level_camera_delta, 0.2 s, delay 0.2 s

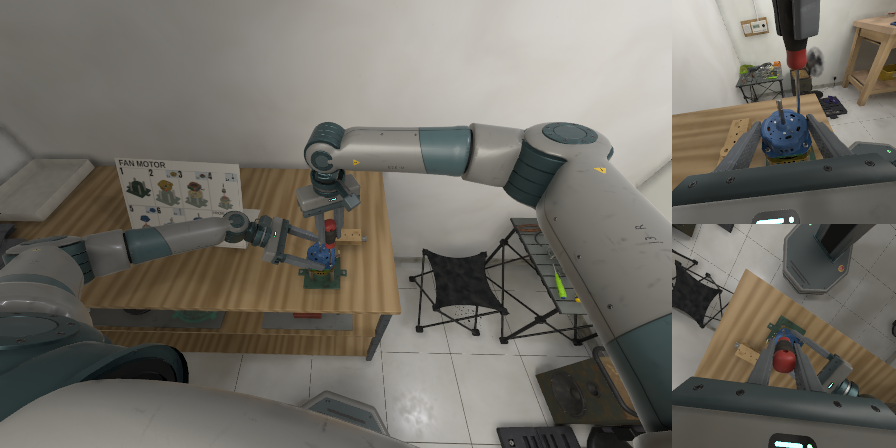R -16 534 398, 0 100 0, -92 0 -39, 31. L -45 670 431, 88 47 -2, -2 0 -100, 83. Base. Head 16 51. Camera 1643, 0 78 63, 100 0 0

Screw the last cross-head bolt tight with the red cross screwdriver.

R499504500500601500469 L500500500500500500490 B500500500 E501500
